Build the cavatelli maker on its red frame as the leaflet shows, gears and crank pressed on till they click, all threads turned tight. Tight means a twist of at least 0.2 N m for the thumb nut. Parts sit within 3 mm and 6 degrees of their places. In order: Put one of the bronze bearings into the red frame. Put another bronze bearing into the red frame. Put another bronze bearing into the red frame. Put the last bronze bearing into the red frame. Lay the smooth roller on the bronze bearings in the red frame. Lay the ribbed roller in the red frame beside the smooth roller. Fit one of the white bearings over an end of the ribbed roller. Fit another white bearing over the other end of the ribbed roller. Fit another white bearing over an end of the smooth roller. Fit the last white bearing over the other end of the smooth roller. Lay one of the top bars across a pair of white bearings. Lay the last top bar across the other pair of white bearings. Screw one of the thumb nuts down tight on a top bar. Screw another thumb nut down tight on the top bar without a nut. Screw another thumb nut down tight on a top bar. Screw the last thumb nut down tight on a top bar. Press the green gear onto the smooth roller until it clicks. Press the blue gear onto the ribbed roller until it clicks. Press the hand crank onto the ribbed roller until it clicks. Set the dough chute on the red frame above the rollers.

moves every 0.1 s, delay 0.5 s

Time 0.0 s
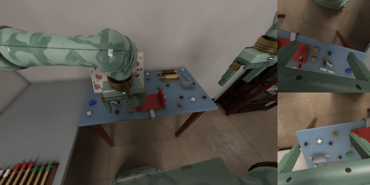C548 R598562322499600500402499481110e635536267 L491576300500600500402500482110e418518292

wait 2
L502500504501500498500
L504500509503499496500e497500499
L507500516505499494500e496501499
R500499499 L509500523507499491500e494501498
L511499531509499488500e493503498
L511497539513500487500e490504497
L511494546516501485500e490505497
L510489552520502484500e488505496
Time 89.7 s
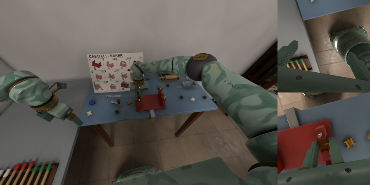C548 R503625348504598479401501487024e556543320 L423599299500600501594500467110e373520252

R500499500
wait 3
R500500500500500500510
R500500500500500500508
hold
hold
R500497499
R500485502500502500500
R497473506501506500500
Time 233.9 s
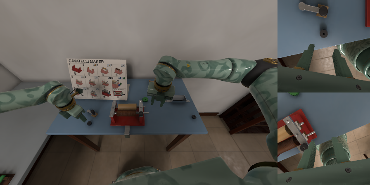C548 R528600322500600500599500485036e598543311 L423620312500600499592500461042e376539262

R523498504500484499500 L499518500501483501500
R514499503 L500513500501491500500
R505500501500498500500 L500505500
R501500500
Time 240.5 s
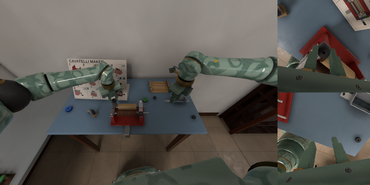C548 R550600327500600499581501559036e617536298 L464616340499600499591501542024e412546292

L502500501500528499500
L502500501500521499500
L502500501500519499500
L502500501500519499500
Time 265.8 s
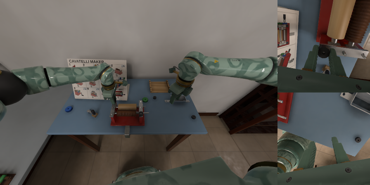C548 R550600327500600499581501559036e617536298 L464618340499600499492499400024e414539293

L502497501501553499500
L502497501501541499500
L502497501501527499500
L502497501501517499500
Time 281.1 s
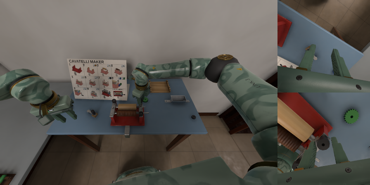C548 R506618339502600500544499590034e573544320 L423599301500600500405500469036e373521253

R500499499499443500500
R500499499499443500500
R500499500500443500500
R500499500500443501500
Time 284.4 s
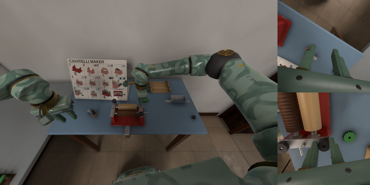C548 R506618340501600500496500600024e572541320 L423599301500600500405500469036e373521253

R504500497499558499500e503515497
R503500497500558499500
R503500497500557500500
R503500497499557500500
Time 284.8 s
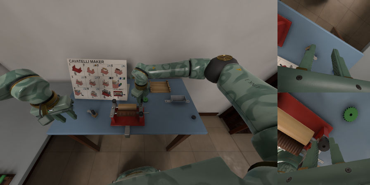C548 R505618340501600500571499570024e573545319 L423599301500600500405500469036e373521253

R503500497499557500500
R502500497500556500500
R502500497500557500500
R502500498500557500500
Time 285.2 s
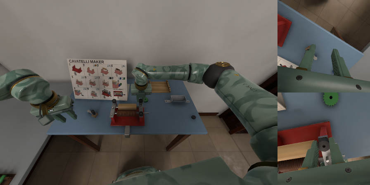C548 R506618340502600500600498494024e574551318 L423599301500600500405500469036e373521253

R502500498500557500500
R502500498500557500500
R502500499500557500500
R502500499500558500500
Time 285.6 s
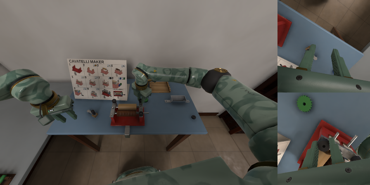C548 R506618340502600500562499422024e574556317 L423599301500600500405500469036e373521253

R502500500501554500500e497519493
R502500500501534499500
R503500500500513500500
hold
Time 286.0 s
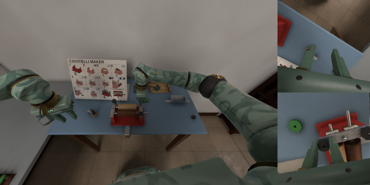C548 R506618340502600500484500401024e574562315 L423599301500600500405500469036e373521253

hold
R501500500500500500500
hold
hold
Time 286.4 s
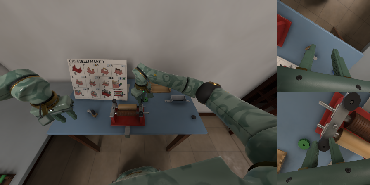C548 R506618339501600499424501435024e573568313 L423599301500600500405500469036e373521253

hold
R500500500500500500500
hold
hold
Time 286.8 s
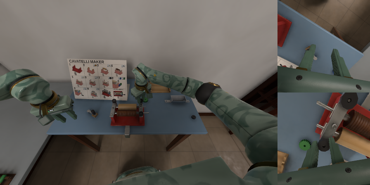C548 R505618339501600499422500437024e573569313 L423599301500600500405500469036e373521253

hold
R500500500500500500500
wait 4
R501500500500476500510
R502500500500452500500
R501499500500443500500
R500499500500444500500
R500499500500443500500
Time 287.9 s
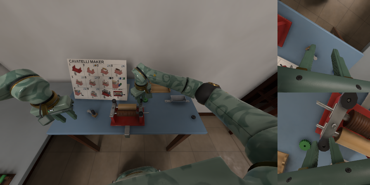C548 R505618339501600499422500438024e572569313 L423599301500600500405500469036e373521253

R501499499499443500500
R500499499499444500500
R500499499500443500500
R500499499500443500500
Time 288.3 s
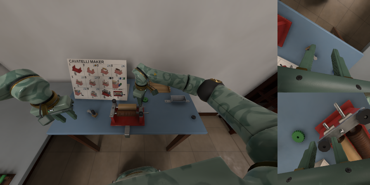C548 R506618339502600499466500406034e574564315 L423599301500600500405500469036e373521253

R500499500500444500500
R500500500500443500500
R500500500500443500500
R500499499499443500500
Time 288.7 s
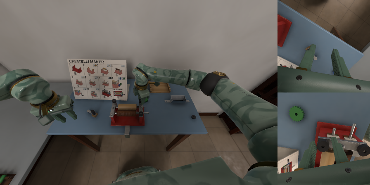C548 R506618339502600499547498412034e574558317 L423599301500600500405500469036e373521253

R500499499499443500500
R500499500500444500500
R500499500500444501500
R500499499500443501500
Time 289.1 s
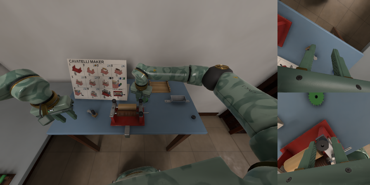C548 R506618339502600500597498476034e574552318 L423599301500600500405500469036e373521253

R500499499500443500500
R500500500500443500500
R500499500500443500500
R500499499499443500500
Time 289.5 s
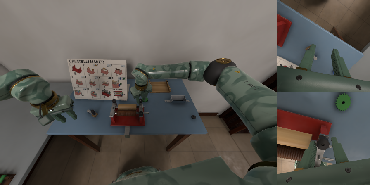C548 R506618339502600500583498555034e573546319 L423599301500600500405500469036e373521253

R500499499499443500500
R500500500500443500500
R500500500500443500500
R500499499500443500500
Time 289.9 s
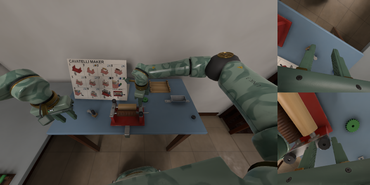C548 R506618340502600500514500599034e572542320 L423599301500600500405500469036e373521253

R500499500500444500500
R500499500500443500500
R500500500500443500500
R500500499500443500500
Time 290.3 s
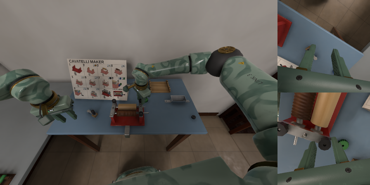C548 R506618339502600500436502577034e571538320 L423599301500600500405500469036e373521253

R500499499499447500500
R500499499499467500500
R500500500500487500500
hold
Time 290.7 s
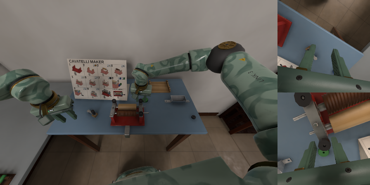C548 R506618340502600500400502504034e569534320 L423599301500600500405500469036e373521253

hold
R500499499500500500466
hold
hold
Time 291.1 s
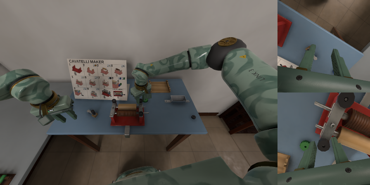C548 R506618339502600499421501439034e568532320 L423599301500600500405500469036e373521253

hold
R500499499500504500500
R500499499500524500500
R500499499500545500500
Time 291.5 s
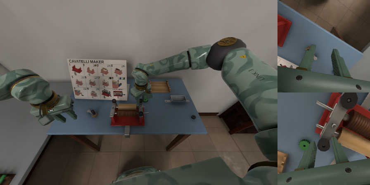C548 R506618339502600499423501437032e568532320 L423599301500600500405500469036e373521253

R500499500500555500500
R500499500500556500500
R501499500500557500500e505510500
R501499500500558500500
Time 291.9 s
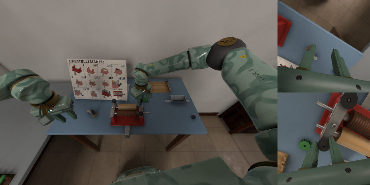C548 R506618339502600500421501438024e568532320 L423599301500600500405500469036e373521253

R501499500500557500500
R502499500500557500500
R502499499500557499500
R503499499500557499500
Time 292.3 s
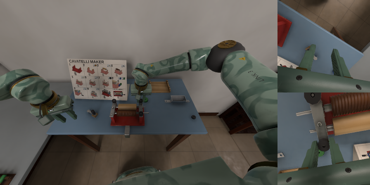C548 R506618339502600499400502506024e569534320 L423599301500600500405500469036e373521253

R503499499500557499500
R503499499500557499500
R503499498500558499500
R503499498500557499500
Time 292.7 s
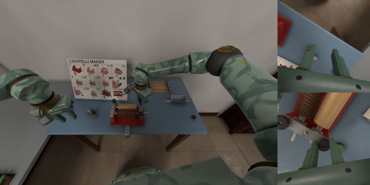C548 R506618339501600499438501578024e571538320 L423599301500600500405500469036e373521253

R503499498500557499500e504513498
R503499497500558499500
R503499497500557499500
R503499497500557499500
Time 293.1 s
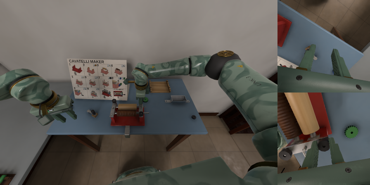C548 R505618340501600500516500599024e572541320 L423599301500600500405500469036e373521253

R503499497500557499500
R503499497499557500500
R502499497499557500500
R502499497500558500500
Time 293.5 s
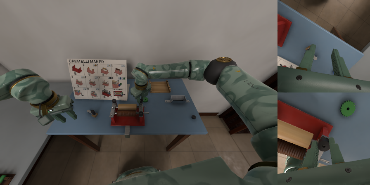C548 R505618340501600500584499554024e573547319 L423599301500600500405500469036e373521253

R502499497500557500500
R502499497500556500500
R501499498500557500500
R501499498500558500500
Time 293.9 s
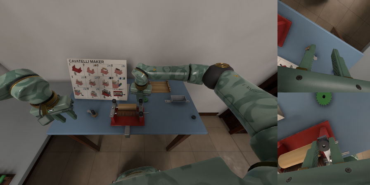C548 R506618340502600500596499474024e574552318 L423599301500600500405500469036e373521253

R501499498500557500500
R501499499500557500500e498518494
R501499499501557500500
R502499500501554499500
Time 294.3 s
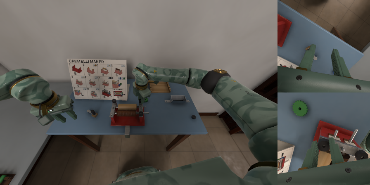C548 R506618340502600500545499411024e574557317 L423599301500600500405500469036e373521253

R502499500501534499500
R502499500500513500500
hold
hold
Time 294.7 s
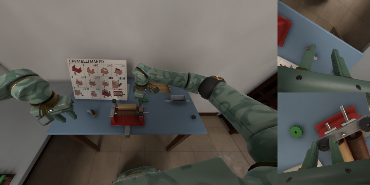C548 R506618339501600499464500407024e574564315 L423599301500600500405500469036e373521253

R501500500500500500500
hold
hold
hold
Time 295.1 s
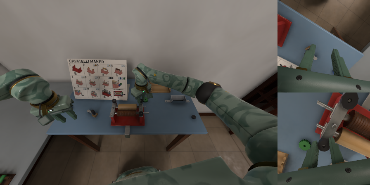C548 R506618339501600499422501437024e573568313 L423599301500600500405500469036e373521253

R500500500500500500500
hold
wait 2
R500500500500500500500
hold
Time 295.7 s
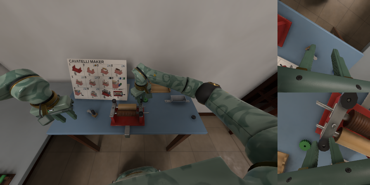C548 R505618339502600499422501438024e573568313 L423599301500600500405500469036e373521253

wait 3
R501499500501475500510
R502499500501451500500
R502499500500443500500
R501499500499443499500
R500499500500443500500
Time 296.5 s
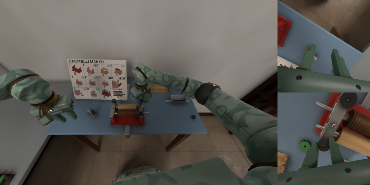C548 R505618339501600499421500438024e572569313 L423599301500600500405500469036e373521253

R499499499500443500500
R500499499499443500500
R500499499499444500500
R500499499500444500500
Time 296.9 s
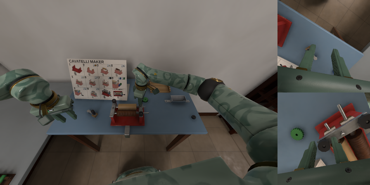C548 R506618339502600500476500403034e574565315 L423599301500600500405500469036e373521253

R500499500500444500500
R500499500500443500500
R500500499499443500500
R500500499499443500500
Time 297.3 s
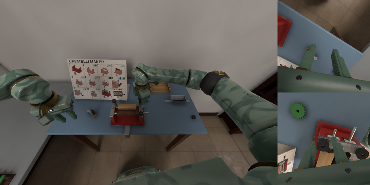C548 R506618339502600499556498417034e574558317 L423599301500600500405500469036e373521253

R500499500500443500500
R500499500500444501500
R500499499499444501500
R500499499500444500500
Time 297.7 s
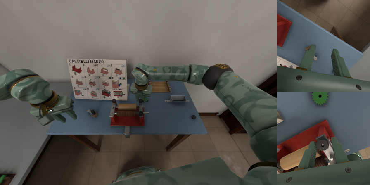C548 R506618339502600500599498486034e574552318 L423599301500600500405500469036e373521253

R500499500500442500500
R500499500500443500500
R500499500500443500500
R500500499500444500500
